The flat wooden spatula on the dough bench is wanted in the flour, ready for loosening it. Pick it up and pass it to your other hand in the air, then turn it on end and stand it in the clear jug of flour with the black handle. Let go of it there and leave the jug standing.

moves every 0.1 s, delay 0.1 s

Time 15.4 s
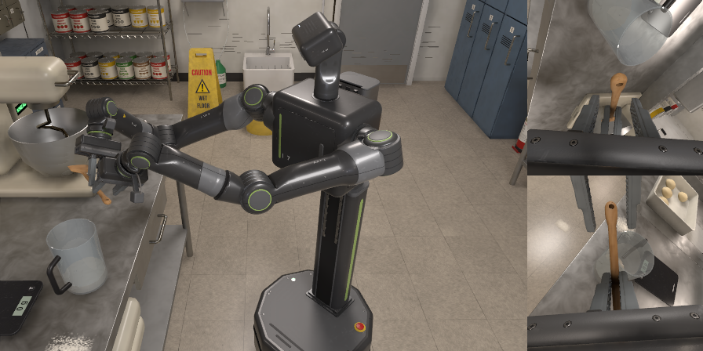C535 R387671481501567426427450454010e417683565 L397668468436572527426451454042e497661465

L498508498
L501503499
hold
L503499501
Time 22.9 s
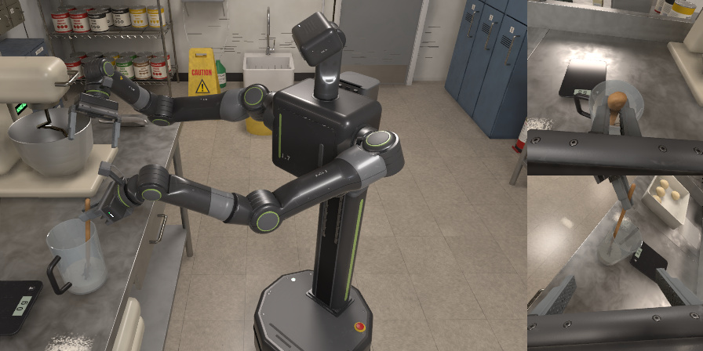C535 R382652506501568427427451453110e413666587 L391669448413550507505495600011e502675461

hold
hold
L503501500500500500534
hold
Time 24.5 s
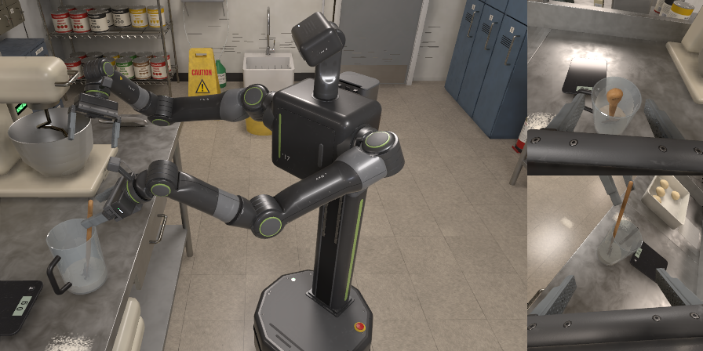C535 R382652506501568427427451453110e413666587 L401662447414550507505494600096e505682459

L545474497
L538480499
L529487500
L516493500
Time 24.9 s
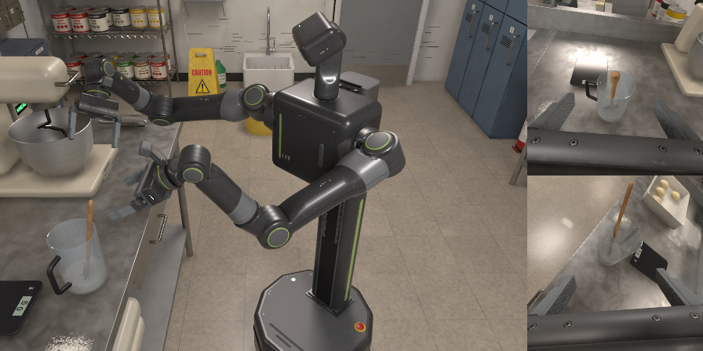C535 R382652506501568427427451453110e413666587 L419653446413550507505494600109e508685455

L506497500499501500500
L502499500
L502499500500500500500
L502499500
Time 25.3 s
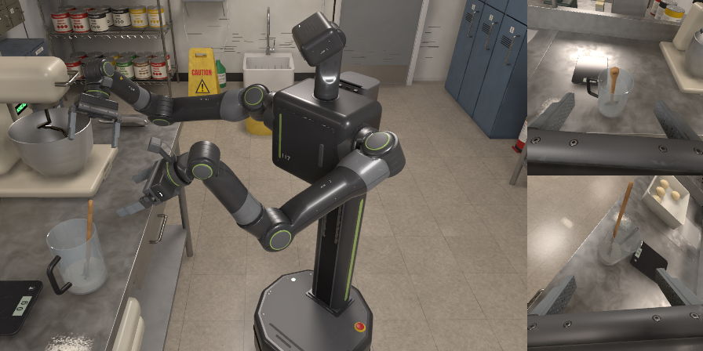C535 R381652506501568427427451453110e413666587 L421652446414550507505495600109e508685454

hold
hold
hold
hold
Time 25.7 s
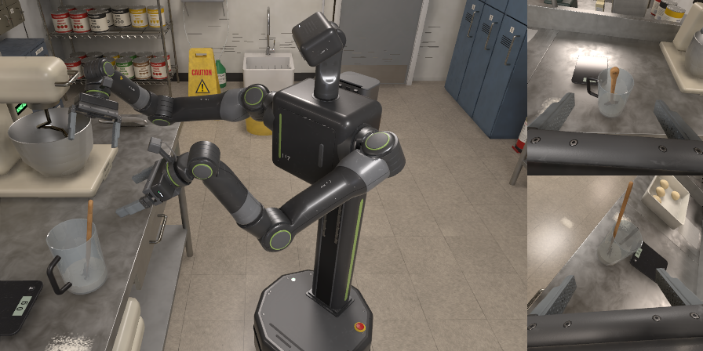C535 R382652506501568427427451453110e413666587 L421652446414550507505494600109e508685454

hold
hold
hold
hold
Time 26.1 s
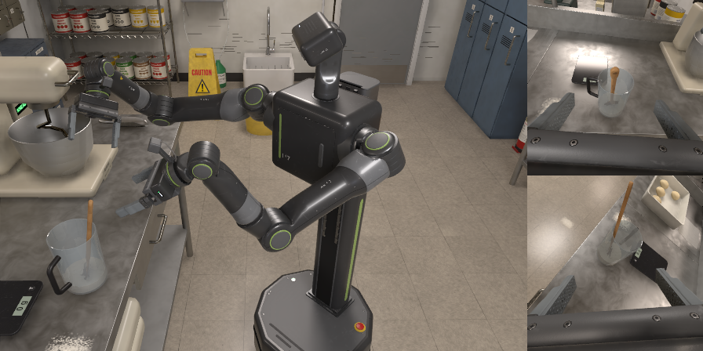C535 R382652506501568427427451453110e413666587 L421652446414550507505495600109e508685454

hold
hold
hold
hold
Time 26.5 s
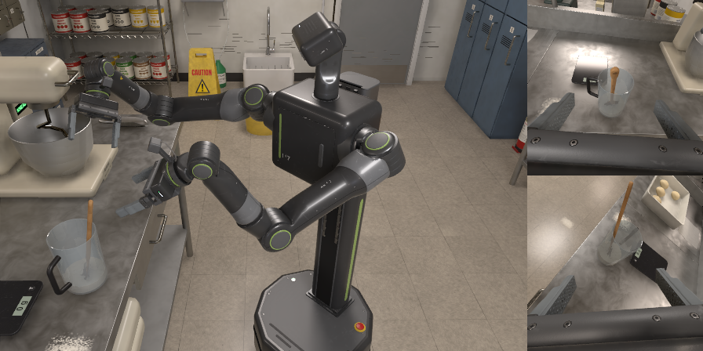C535 R382652506501568427427451453110e413666587 L421652446414550507505495600109e508685454

done
